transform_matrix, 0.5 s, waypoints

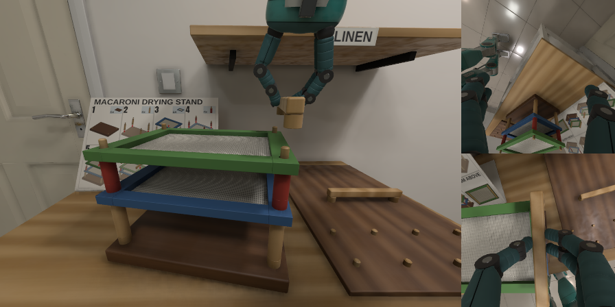R 419 -241 263, 32 -14 -94, -59 -80 -8, 13, tips 0 -14 145, 12 16 146, -12 17 146. L 456 323 255, 2 -24 -97, 99 10 -1, 126, tips 0 76 146, 12 -74 147, -12 -75 146. Base. Head -25 18. Camera 193 -39 260, 86 -40 -30, -42 -91 0
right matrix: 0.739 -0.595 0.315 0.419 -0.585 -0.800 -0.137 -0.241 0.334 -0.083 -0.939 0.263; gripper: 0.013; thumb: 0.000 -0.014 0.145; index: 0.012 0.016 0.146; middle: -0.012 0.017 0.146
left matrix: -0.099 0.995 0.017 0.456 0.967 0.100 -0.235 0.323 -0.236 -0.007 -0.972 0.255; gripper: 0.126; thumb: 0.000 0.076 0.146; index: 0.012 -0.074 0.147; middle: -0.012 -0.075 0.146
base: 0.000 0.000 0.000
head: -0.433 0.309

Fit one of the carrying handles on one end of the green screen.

right matrix: 0.764 -0.559 0.321 0.421 -0.552 -0.825 -0.123 -0.233 0.334 -0.083 -0.939 0.255; gripper: 0.000; thumb: 0.000 -0.001 0.140; index: 0.012 0.004 0.142; middle: -0.012 0.005 0.142
left matrix: -0.099 0.995 0.018 0.456 0.967 0.100 -0.236 0.323 -0.236 -0.006 -0.972 0.255; thumb: 0.000 0.076 0.145; middle: -0.012 -0.074 0.147
head: -0.431 0.310
